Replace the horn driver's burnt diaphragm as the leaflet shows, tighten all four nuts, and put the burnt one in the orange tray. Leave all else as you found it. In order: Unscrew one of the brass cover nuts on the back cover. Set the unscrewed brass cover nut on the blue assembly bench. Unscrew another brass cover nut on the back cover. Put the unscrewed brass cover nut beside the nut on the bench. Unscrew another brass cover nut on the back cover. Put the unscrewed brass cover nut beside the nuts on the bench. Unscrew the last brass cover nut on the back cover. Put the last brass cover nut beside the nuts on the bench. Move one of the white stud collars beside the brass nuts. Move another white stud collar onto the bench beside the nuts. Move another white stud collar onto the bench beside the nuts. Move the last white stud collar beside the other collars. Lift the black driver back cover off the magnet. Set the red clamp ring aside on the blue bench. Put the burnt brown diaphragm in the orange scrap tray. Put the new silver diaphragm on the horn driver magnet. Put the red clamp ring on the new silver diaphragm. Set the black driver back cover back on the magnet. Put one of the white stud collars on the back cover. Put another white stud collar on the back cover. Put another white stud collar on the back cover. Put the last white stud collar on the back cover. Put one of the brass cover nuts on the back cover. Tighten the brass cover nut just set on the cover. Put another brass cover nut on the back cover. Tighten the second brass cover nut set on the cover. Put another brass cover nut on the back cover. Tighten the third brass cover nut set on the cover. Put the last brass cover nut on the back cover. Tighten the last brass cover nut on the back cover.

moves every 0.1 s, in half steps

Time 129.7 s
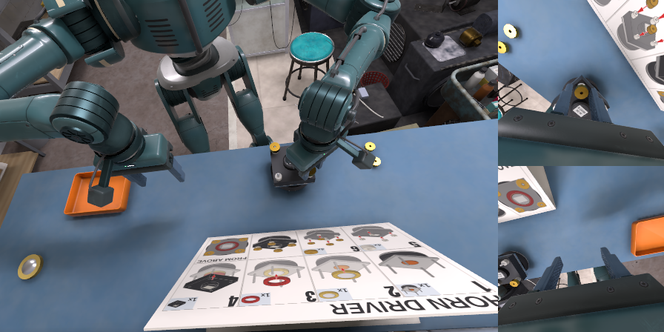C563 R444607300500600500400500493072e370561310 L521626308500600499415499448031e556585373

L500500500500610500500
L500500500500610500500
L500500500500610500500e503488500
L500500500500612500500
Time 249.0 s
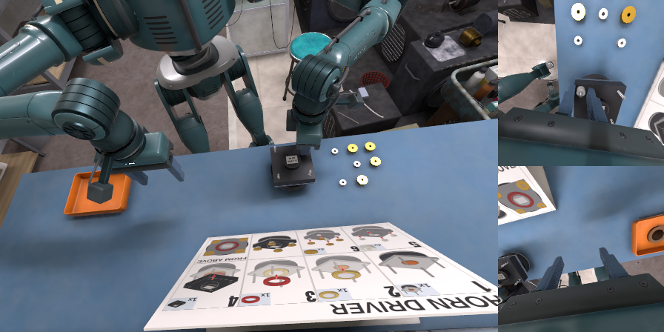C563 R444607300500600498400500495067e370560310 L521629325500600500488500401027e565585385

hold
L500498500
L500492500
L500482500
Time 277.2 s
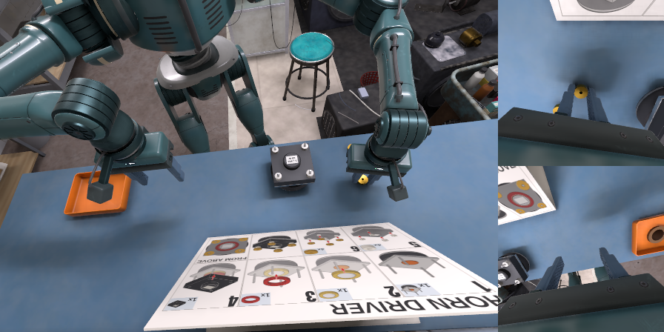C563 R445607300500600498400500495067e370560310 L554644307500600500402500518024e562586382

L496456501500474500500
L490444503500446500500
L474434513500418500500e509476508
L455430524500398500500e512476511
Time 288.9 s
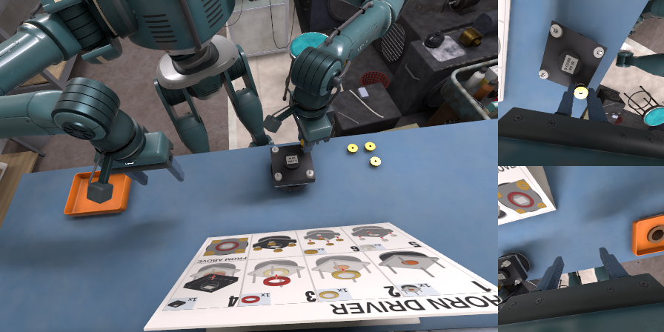C563 R445607300500600498400500495067e370559310 L520626325500600500487500599024e565582385

L500500500501612502500
L500500500500614500500
L500500500500614500500
L500500500500612500500
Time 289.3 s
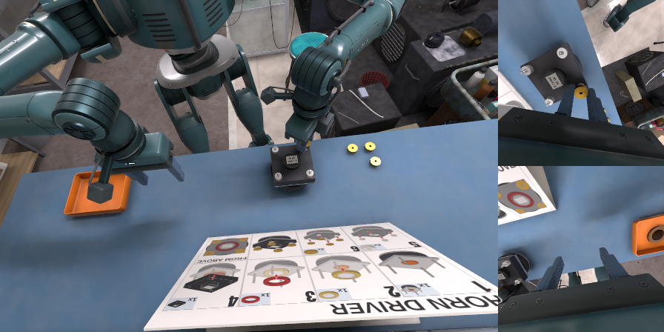C563 R445607300500600498400500495067e370559310 L520626325500600500565500576024e565581385

L500500500500612500500e502488499
L500500500500614500500
L500500500501614502500
L500500500501612502500
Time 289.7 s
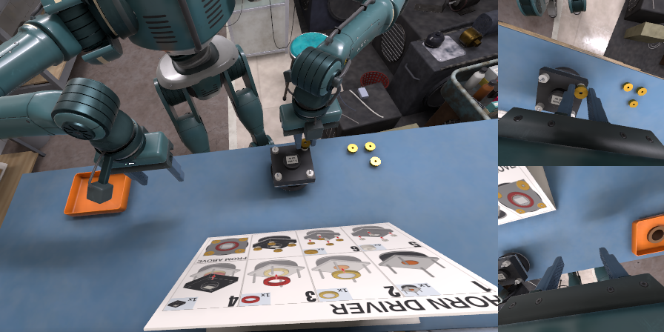C563 R444607300500600498400500495067e370560310 L520626325500600500599500512024e566579385

L500500500500596500500
L500500500500554500500
hold
hold
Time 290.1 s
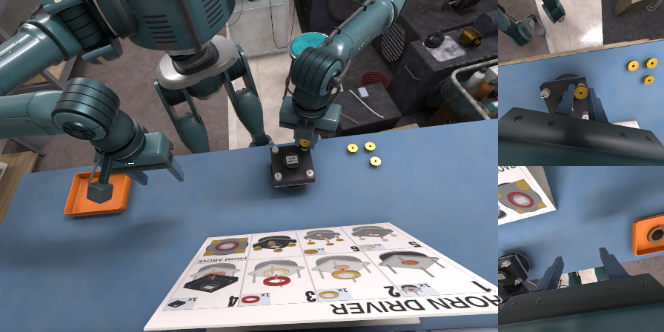C563 R444607300500600498400500495067e370560310 L520626325500600500595500468024e566579385

L500500500500500500510
L500500500500500500507
hold
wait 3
L500500500500496500500
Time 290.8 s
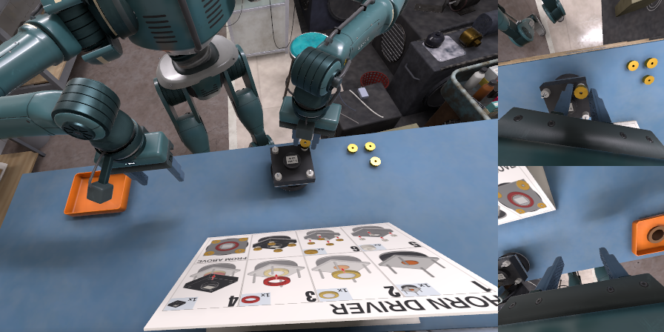C563 R444607300500600498400500495067e370560310 L520626325500600500595500468031e566579385

L500500500500460500500
L500500500500414500500e500496500
L500500500500388500500
L502500499500382500500
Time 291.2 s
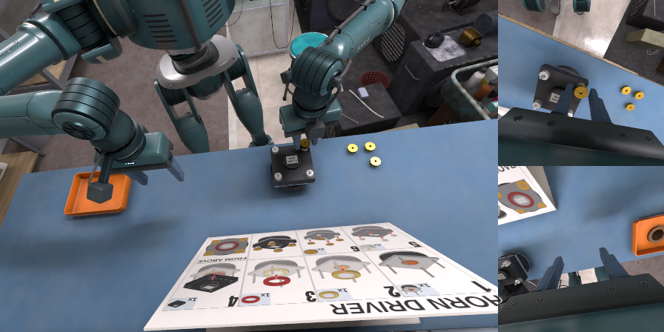C563 R444607300500600498400500495067e370559310 L520626325500600500595500531031e566579385

L500502500500380500500
L500500500499382498500
L500500500499382498500e500500500
L500500500500382500500
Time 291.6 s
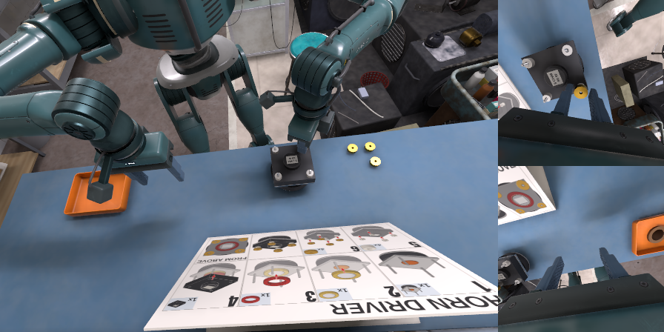C563 R444607300500600498400500495067e370559310 L521626325500600499536501593031e566580385

L500500500500380500500
L500500500500380500500
L500500500500382500500
L500500500500382500500e499500498
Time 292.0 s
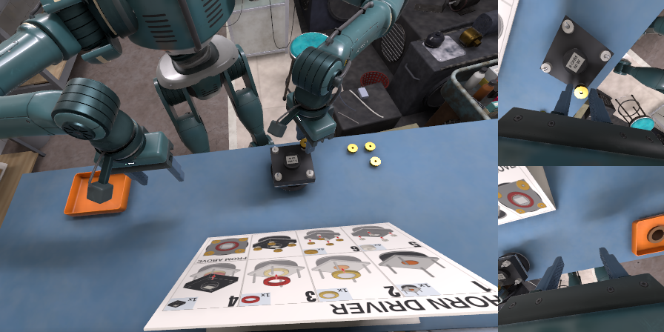C563 R444607300500600498400500495067e370559310 L521626325500600499450500586031e565582385

L500500500500382500500
L500500500500382500500
L498500501500380500500
L498500501500382500500
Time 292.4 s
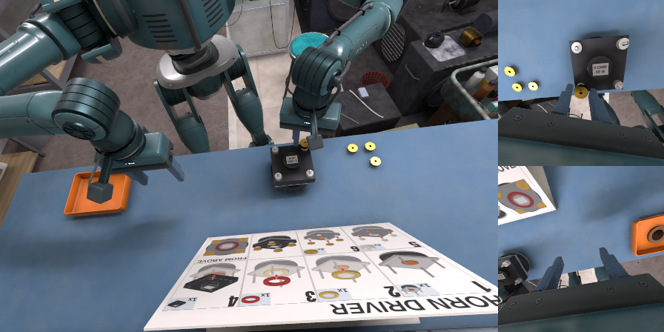C563 R445607300500600498400500495067e370559310 L520626326500600499401500516031e565583385

L500500500500382500500e499502498
L500500500500380500500
L500500500500382500500
L500500500500382500500
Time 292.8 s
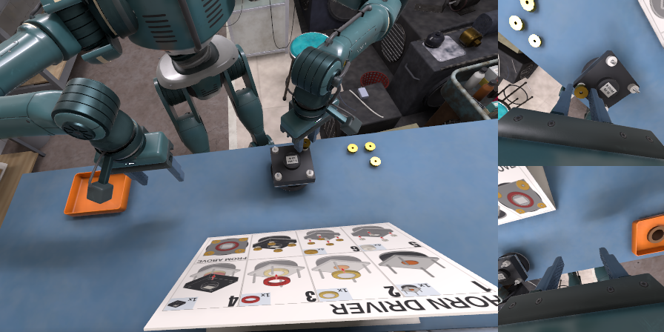C563 R444607300500600498400500495067e370559310 L520626326500600499418500442031e565584385

L500500500500382500500
L500500500500382500500e497502497
L499500498500382500500
L500500500500382500500
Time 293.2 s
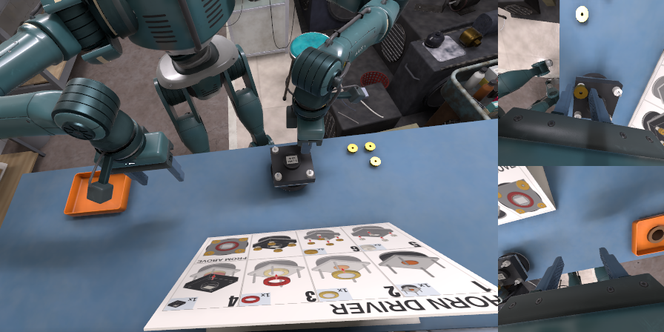C563 R444607300500600498400500495067e370560310 L520626325500600500504500400031e564586385

L500500500500404500500
L500500500500434500484
L500500500500466500500
L500500500
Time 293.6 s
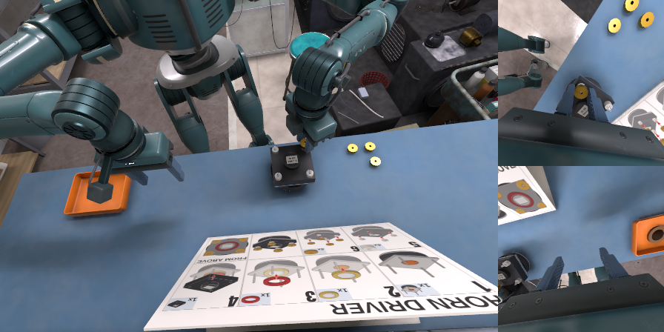C563 R444607300500600498400500495067e370559310 L520626325500600500544500410024e564588385

hold
L500500500500504500500
L500500500500538500500
L500500500500582500500e503488500
